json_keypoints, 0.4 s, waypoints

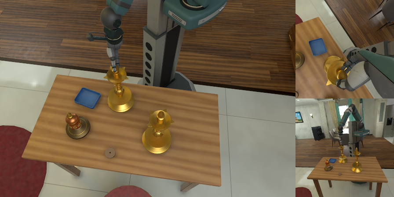R 52 -485 296, 48 -36 -80, -64 48 -60, 31, tips 15 25 124, 21 69 125, 4 71 126. Base. Camera 565 -775 1033, -35 35 -87, 67 74 2
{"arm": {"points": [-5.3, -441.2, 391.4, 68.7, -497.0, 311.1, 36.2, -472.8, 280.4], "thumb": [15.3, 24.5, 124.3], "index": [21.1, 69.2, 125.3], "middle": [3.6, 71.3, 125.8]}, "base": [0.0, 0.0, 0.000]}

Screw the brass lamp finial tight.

{"arm": {"points": [39.0, -410.8, 391.1, 57.7, -495.4, 306.1, 51.5, -467.7, 284.7], "thumb": [17.1, 40.5, 120.3], "index": [20.4, 60.0, 123.4], "middle": [4.1, 64.5, 123.4]}, "base": [-0.1, 0.0, 0.000]}
